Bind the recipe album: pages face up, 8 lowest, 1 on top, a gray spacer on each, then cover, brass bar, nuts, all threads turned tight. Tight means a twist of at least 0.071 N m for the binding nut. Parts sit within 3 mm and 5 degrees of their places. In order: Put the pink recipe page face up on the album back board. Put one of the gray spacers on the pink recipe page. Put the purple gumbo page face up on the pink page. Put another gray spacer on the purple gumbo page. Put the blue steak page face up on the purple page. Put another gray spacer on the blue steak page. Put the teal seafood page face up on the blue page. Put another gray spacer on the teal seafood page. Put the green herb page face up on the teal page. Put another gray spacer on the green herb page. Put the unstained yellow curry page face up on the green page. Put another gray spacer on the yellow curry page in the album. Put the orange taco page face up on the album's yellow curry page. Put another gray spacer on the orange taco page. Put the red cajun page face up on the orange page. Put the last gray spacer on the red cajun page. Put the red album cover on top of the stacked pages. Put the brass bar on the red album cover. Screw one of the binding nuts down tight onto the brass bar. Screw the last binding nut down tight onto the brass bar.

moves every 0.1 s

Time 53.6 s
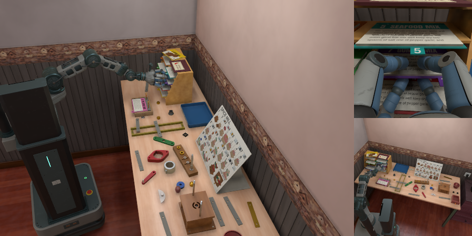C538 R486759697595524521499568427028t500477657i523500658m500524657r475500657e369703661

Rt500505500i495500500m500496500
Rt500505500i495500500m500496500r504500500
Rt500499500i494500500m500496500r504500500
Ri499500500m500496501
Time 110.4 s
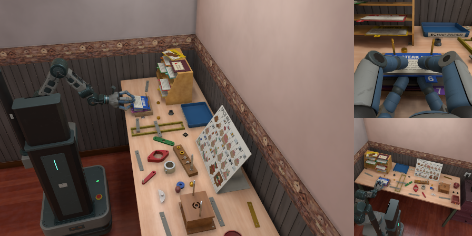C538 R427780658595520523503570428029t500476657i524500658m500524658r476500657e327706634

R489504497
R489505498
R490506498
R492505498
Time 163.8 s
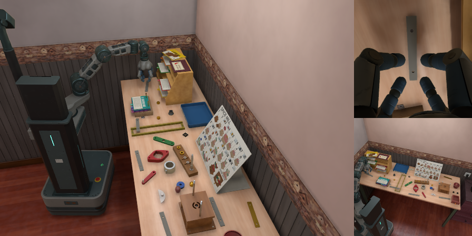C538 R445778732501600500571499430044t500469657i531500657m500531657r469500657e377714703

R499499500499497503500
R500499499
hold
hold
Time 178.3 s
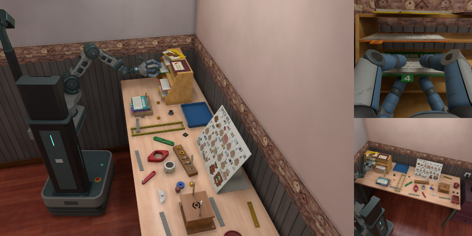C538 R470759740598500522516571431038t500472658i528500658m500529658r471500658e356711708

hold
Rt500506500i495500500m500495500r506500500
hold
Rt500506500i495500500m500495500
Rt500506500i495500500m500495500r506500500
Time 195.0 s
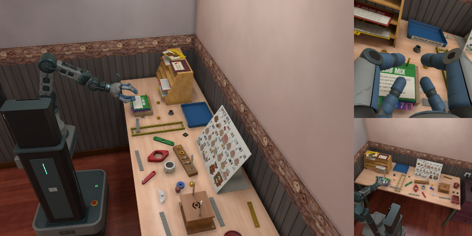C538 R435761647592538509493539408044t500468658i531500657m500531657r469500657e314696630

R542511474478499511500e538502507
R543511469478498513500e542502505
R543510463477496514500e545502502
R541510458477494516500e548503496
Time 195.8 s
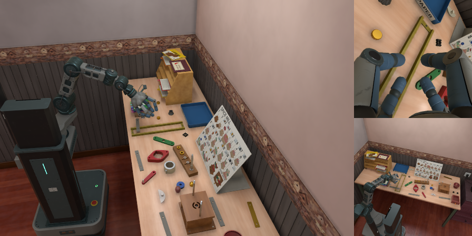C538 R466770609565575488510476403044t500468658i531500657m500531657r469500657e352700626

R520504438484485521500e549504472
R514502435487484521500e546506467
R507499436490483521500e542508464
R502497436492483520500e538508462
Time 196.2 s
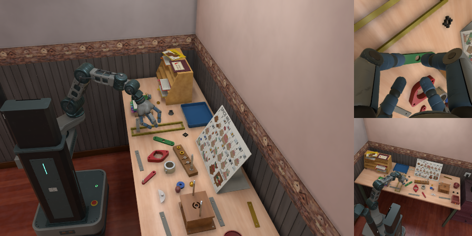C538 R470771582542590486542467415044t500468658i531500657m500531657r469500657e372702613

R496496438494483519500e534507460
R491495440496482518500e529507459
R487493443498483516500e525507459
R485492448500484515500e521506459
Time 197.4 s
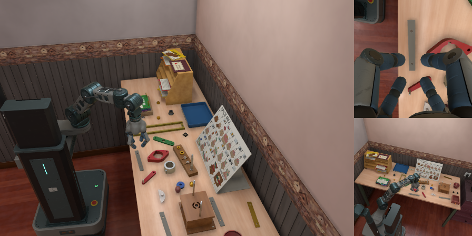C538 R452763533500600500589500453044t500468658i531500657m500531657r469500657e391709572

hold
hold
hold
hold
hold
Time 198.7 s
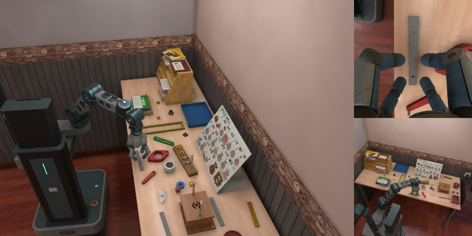C538 R452785531500600500589501455044t500468658i531500657m500531657r469500657e392711571

R500521499
R500515500
R500511501
R500507500
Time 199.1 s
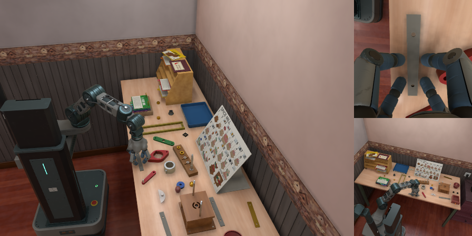C538 R452792531500600500589500455044t500468658i531500657m500531657r469500657e393713571

R499503499
hold
R500501500t500505500i495500500m500495500r505500500
hold
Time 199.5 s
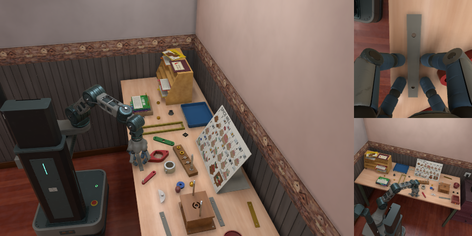C538 R452793531500600500589500455043t500469658i531500657m500531657r469500657e393713571

Rt500505500
Rt500505500i495500500m500495500r505500500
Rt500505500i495500500m500495500r505500500
Rt500505500m500495500r505500500
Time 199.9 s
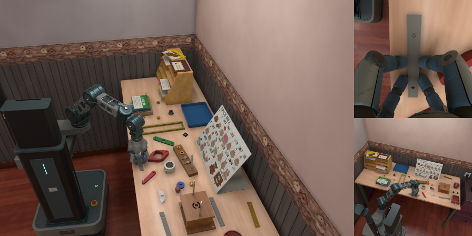C538 R452793531500600500589500455030t500475658i525500657m500525657r475500657e393713571

Rt500505500i495500500m500495500r505500500
Rt500505500i495500500m500495500r505500500
Rt500505500i495500500m500495500r505500500
Rt500506500i495500500m500495500r505500500
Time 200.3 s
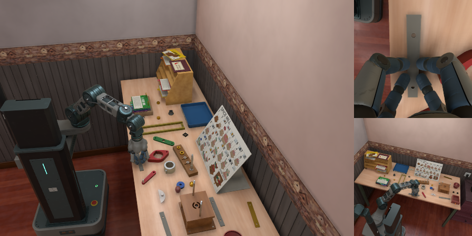C538 R452793531500600500589500455021t500480658i521500658m500521658r480500658e393713571

Rt500506500i494500500m500494500r506500500
Rt500502499i498500499m500493499r507500499
Rt500506497i493500497m500493497r507500497
Rt500511493i484500491m500484491r515500491
Rt500517491i476500487m500477486r523500486
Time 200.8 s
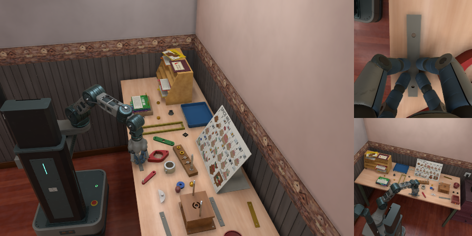C538 R452792531500600500589500455019t500481658i520500658m500520659r481500659e393713571

Rt500518490i474500485m500475485r525500485
Rt500518491
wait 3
R500498500
R500493500
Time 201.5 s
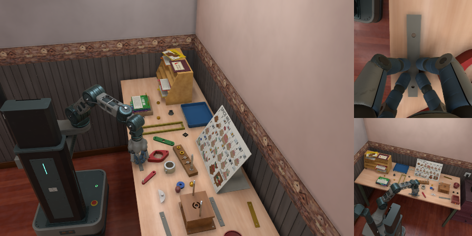C538 R452792531500600500589500455019t500481658i520500658m500520659r481500659e393713571

R500485500
R500478500
R500471500
R500465500
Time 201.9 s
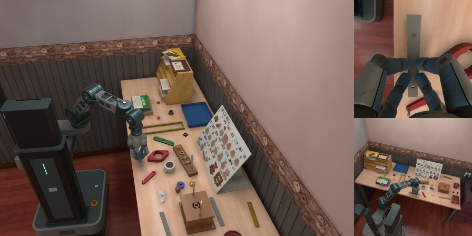C538 R452782531500600500589500455019t500481658i520500658m500520659r481500659e392711571

R499460500
R499457500
R498455501e496493494
R498456504e495491491
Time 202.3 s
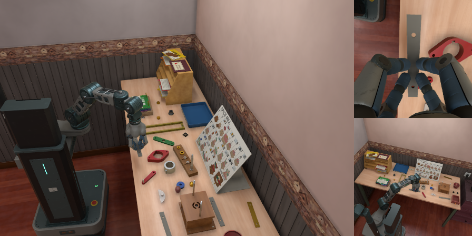C538 R451763531500600500589500455019t500481658i520500658m500520659r481500659e391708570

R498462510e495491494
R500470518e498494502
R505478529e501497511
R509486538500501500500e503499517
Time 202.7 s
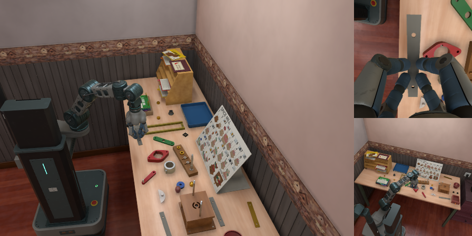C538 R452751541500600500589500455019t500481658i520500658m500520659r481500659e389705570

R511494545
R512499550501501500500
R512501552
R510501553500501500500
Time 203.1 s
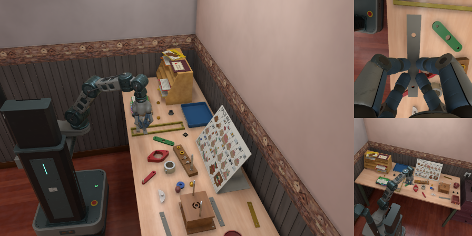C538 R458751561500600500588500453019t500481658i520500658m500520659r481500659e391705581

R507501554500501500500
R505500554
R504500553500501500500
R502501553500501500500
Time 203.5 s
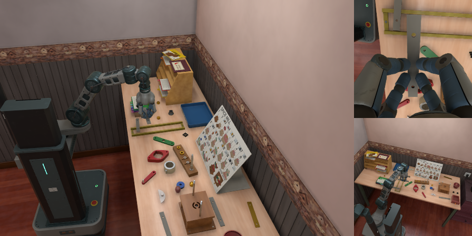C538 R460751584500600500588500452019t500481658i520500658m500520659r481500659e391705592

R499501554
R497500554501501500500
R494501553
R492501553500501500500
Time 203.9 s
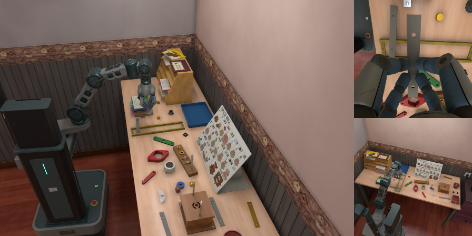C538 R459751607500600500587500451019t500481658i520500658m500520659r481500659e389704604

R490501553
R489501552500501500500
R487501552
R484501551501501500500
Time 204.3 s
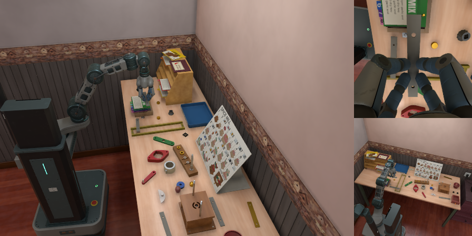C538 R454752629500600500586500450019t500481658i520500658m500520659r481500659e386704614

R481501551
R480501549500501500500
R480503547
R481507543500501500500
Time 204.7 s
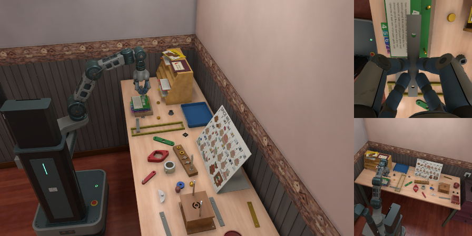C538 R446753650500600500586500448019t500481658i520500658m500520659r481500659e381703625

R483514535
R487520527
R491524518e492498506
R495524511500501500500
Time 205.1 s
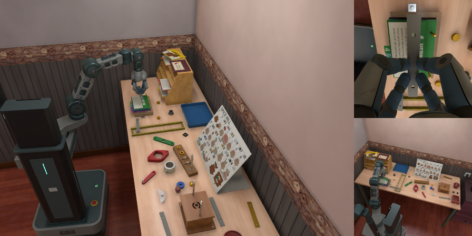C538 R441762661500600500585500448019t500481658i520500658m500520659r481500659e376703630

R498520504
R500516501
R500509500
hold
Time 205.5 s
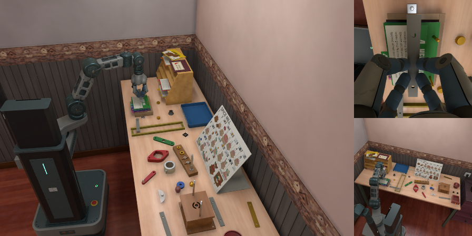C538 R441768661500600500585500447019t500481658i520500658m500520659r481500659e376703631

hold
R504500500
R509501500
R516502500500499500500
R520502499
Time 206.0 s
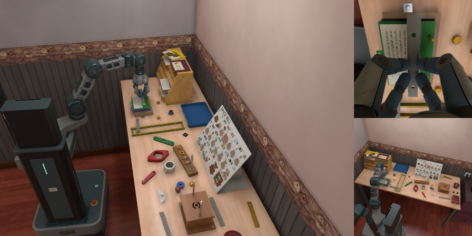C538 R445768661500600500585500448019t500481658i520500658m500520659r481500659e379705631

R520503499
R517504500
R511504500
R506505499
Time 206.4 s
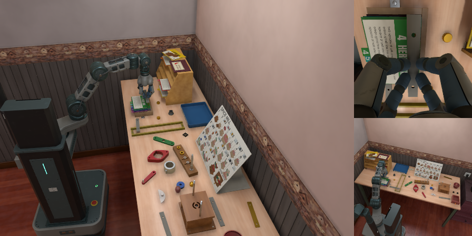C538 R452769661499600500585500448019t500481658i520500658m500520659r481500659e386709632

R502505500
R500505500500499499500
R500504500
R500503500
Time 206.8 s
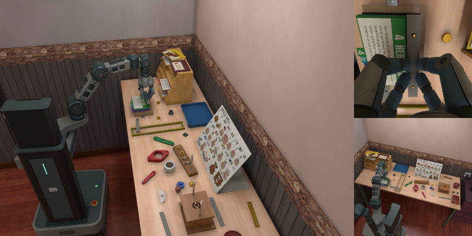C538 R452771661500600500586500449019t500481658i520500658m500520659r481500659e386709632

hold
hold
hold
R500503500
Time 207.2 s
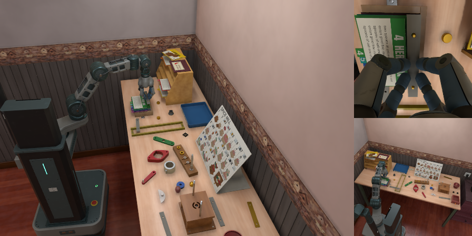C538 R453772661500600500586500449019t500481658i520500658m500520659r481500659e386709632

R500507500
R500511500
R500513500
R499511500
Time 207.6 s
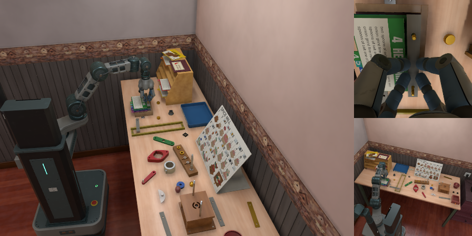C538 R453777661500600500586500449019t500481658i520500658m500520659r481500659e386710632

R499508500i475500486
R500504500t500512494i481500490m500482490r518500490
Rt500502497i494500496m500495496r505500496
Rt500495499i503500499m500504499r496500499
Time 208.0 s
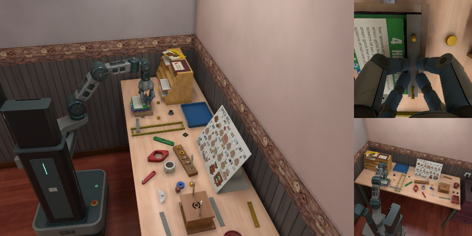C538 R453778661500600500586500449020t500481657i520500658m500520658r480500658e386710632

Rt500494499i505500499m500505499r494500499
Rt500494501m500506500r494500500
Rt500497500m500503500r496500500
Ri501500500r499500500
R500499500t500497500i504500500m500504500r496500500
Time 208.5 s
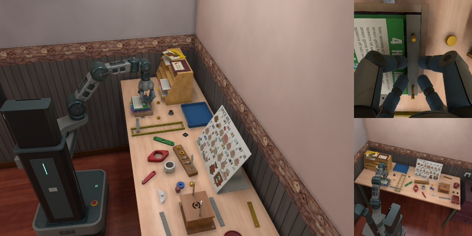C538 R453778661500600500586500449031t500475657i525500657m500525657r475500657e386710632

R500494500
R500488500500501500500m500503500r497500500
R500481499501501500500
R501476499501502500500t500499500
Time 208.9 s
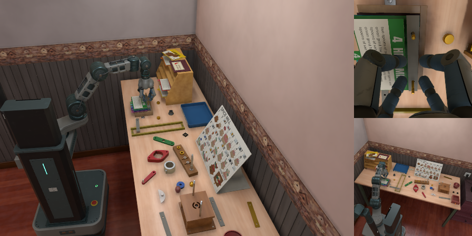C538 R453774661500600500586500448037t500472657i528500657m500528657r472500657e386709632

R503474497503504498500
R504476496505506497500e510496473
R505482492507509496500e503492472
R506490488508512495500e490486479
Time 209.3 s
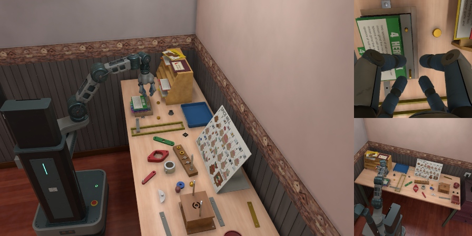C538 R455763659506600506580499441038t500471657i529500657m500528657r472500657e388707624

R505495490510513493500e480483485
R508496488510514492500
R509497487510515492500
R509497489510515492500
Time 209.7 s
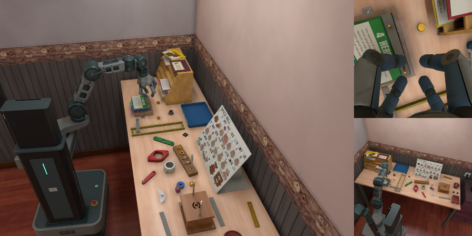C538 R458762654519597517567501425038t500471657i529500657m500528657r472500657e379701619

R509497489510514492500
R509497488510514492500
R508497488510515492500
R508497489510515492500
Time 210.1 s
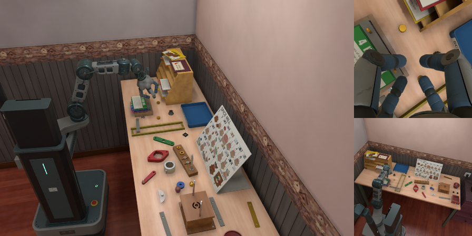C538 R462760650534590525549506413038t500471657i529500657m500528657r472500657e371697615

R508497489510514492500
R509497489510514492500
R509497489510515493500
R509498489510515493500
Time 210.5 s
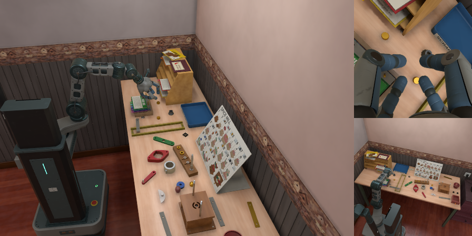C538 R467759646550582529531515406038t500471657i529500657m500528657r472500657e364695613

R509498489510515492500
R508497489510514492500
R508497490510514492500
R509498489510515492500
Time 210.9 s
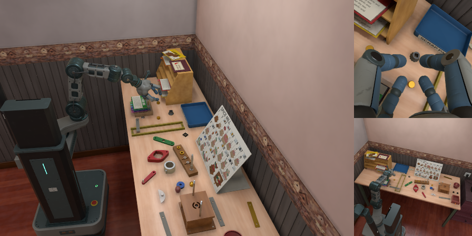C538 R471758641565571528513527404038t500471657i529500657m500528657r472500657e359694613

R508498490510515492500
R508497490510515492500
R509497489510514492500
R508498490509514492500
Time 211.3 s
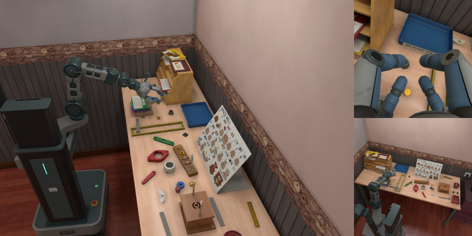C538 R475756636578558523496540409038t500471657i529500657m500528657r472500657e356694615

R507499491508513493500
R506499494507510494500
R505499495505508496500
R503499496503505497500
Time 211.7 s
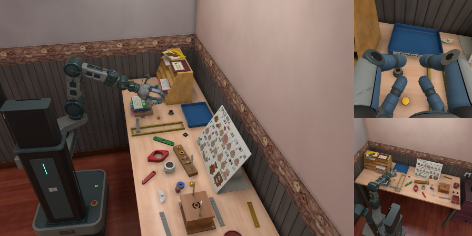C538 R478756633586549515486550415038t500471657i529500657m500528657r472500657e356694617

R501499499502503499500
hold
R500500500500500500500
R500500500
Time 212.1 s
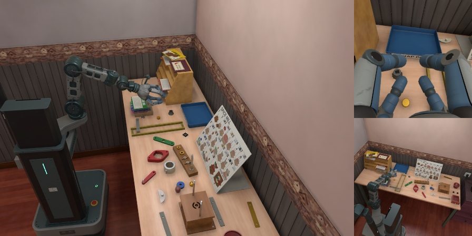C538 R478756633586548514485552416038t500471657i529500657m500528657r472500657e356694617

hold
B500500504
B500500515
B500500531
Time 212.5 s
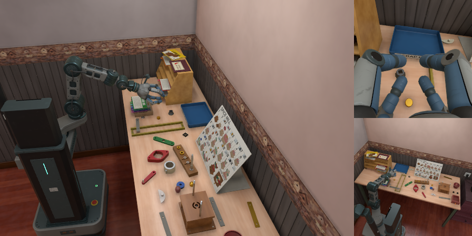C538 R477755637586548517487552416038t500471657i529500657m500528657r472500657e355694618

R499500502 B500500547
B500500558
B500500565
R499499501 B500500568
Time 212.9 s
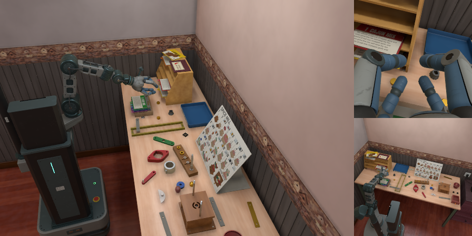C538 R462756665582548532503552415038t500471657i529500657m500528657r472500657e347694624

B500500568
R500500500 B500500563
B500500554
B500500543
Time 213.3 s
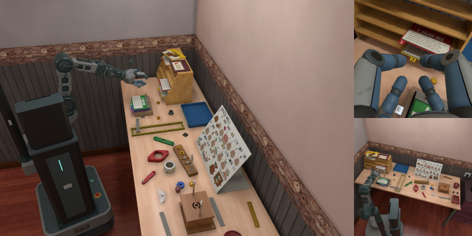C538 R443755691574548546518552416038t500471657i529500657m500528657r472500657e337694629

B500500529
R501500499 B500500513
R502500498 B505500499
B514500491
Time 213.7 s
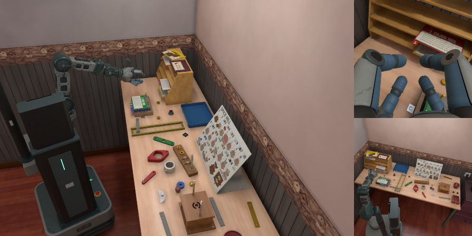C538 R439755696573548549521552417038t500471657i529500657m500528657r472500657e334694631

B526500486
B536499481
B546499476
R500500500 B553499473
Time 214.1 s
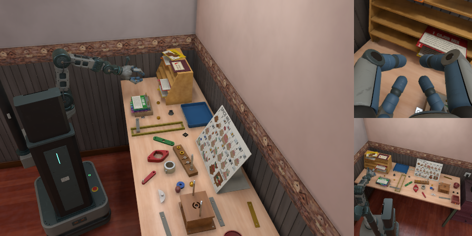C538 R437755703576548544516552416038t500471657i529500657m500528657r472500657e329694643

B559498472
B563498469
B564498469
B563498470
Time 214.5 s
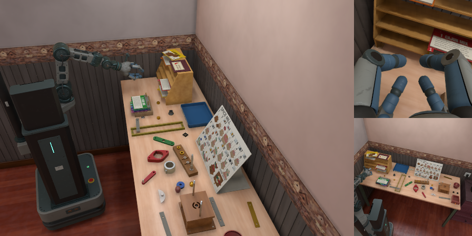C538 R435755715580548537508552415038t500471657i529500657m500528657r472500657e323694665

B559498471
B554499474
B547499478
B538499481
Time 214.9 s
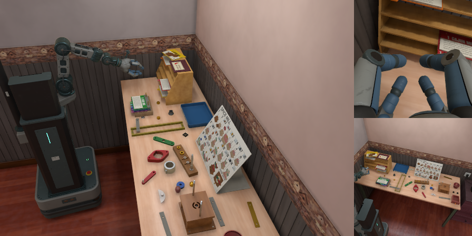C538 R435755725582548530501552414038t500471657i529500657m500528657r472500657e318694685

R500500500 B528499486
B516500493
B506500499
hold
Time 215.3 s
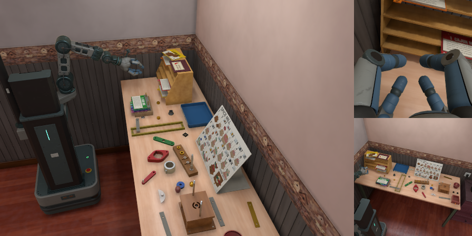C538 R435755728583548529499552415038t500471657i529500657m500528657r472500657e317694692

hold
hold
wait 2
R502501499501501499500
R506502497502502498500
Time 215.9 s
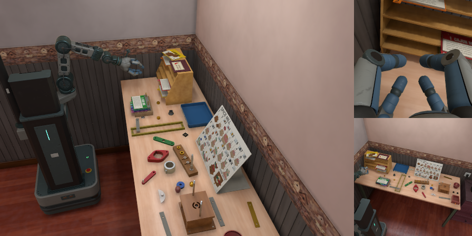C538 R435756728583548528499552415038t500471657i529500657m500528657r472500657e317694692

R511504495503504497500e507503509
R516505491504506495500e509506513
R517508488505508493500e511508513
R517510481506509491500e513511510
